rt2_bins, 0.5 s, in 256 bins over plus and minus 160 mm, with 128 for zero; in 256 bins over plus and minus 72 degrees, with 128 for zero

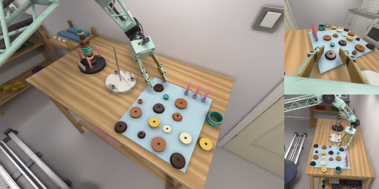R 846 -70 56, -44 -76 -49, -87 50 0, 70. Camera 365 -294 567, 53 36 -76, 53 -85 -3

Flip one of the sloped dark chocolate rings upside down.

0 128 128 119 127 127 128 153
